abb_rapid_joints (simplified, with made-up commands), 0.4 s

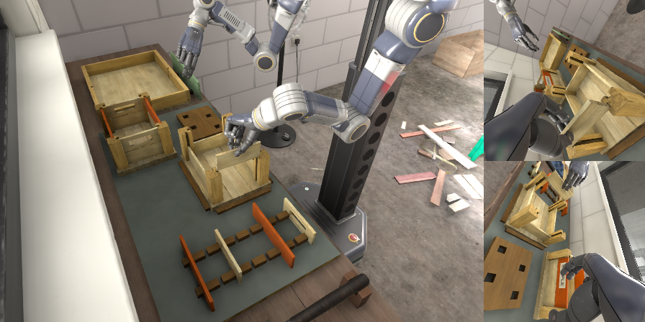R joints 53 26 -18 104 50 -103 -84, 455 -350 1027, 36 -19 -91, 46 89 0, 61, tips 15 9 124, 24 84 126, 6 84 125, -10 40 66, -22 39 60. L joints -20 21 24 101 31 -97 -94, 492 88 988, 45 -1 -89, 2 100 -1, 3, tips 15 -36 124, 24 -54 125, 7 -54 125, -10 -42 56, -22 -41 51. Torso joints 678. Base. Camera 783 668 1550, -34 -65 -68, -88 48 -1
T_ROB_R: MoveAbsJ [52.9,26.4,-17.6,103.7,49.6,-103.3,-83.6], v10, fine, tool0;
T_ROB_R: g_MoveTo 60.5;
T_ROB_R: Set_thumb [14.9,8.8,124.1];
T_ROB_R: Set_index [24.0,84.4,125.6];
T_ROB_R: Set_middle [6.3,84.3,124.8];
T_ROB_R: Set_ring [-9.7,40.4,65.9];
T_ROB_R: Set_little [-21.6,39.1,59.7];
T_ROB_L: MoveAbsJ [-20.3,21.4,24.1,100.8,31.3,-96.9,-93.7], v10, fine, tool0;
T_ROB_L: g_MoveTo 3.2;
T_ROB_L: Set_thumb [15.2,-35.6,123.9];
T_ROB_L: Set_index [23.6,-53.9,125.4];
T_ROB_L: Set_middle [6.6,-53.9,125.0];
T_ROB_L: Set_ring [-10.1,-42.3,55.9];
T_ROB_L: Set_little [-21.9,-41.2,50.9];
Set_torso [677.7];
Set_base [0.0,0.0,0.0];

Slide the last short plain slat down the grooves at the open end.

T_ROB_R: g_MoveTo 60.4;
T_ROB_R: Set_thumb [15.0,8.9,124.2];
T_ROB_R: Set_index [23.9,84.6,125.7];
T_ROB_R: Set_middle [6.2,83.6,124.7];
T_ROB_R: Set_ring [-9.7,39.9,66.3];
T_ROB_R: Set_little [-21.4,39.1,59.8];
T_ROB_L: MoveAbsJ [-20.1,21.8,24.0,99.3,31.0,-97.2,-93.5], v20, fine, tool0;
T_ROB_L: g_MoveTo 0.0;
T_ROB_L: Set_thumb [16.2,-48.5,119.8];
T_ROB_L: Set_index [22.1,-47.8,123.1];
T_ROB_L: Set_middle [5.6,-48.1,122.4];
T_ROB_L: Set_ring [-10.6,-41.8,56.5];
T_ROB_L: Set_little [-21.1,-40.4,51.5];
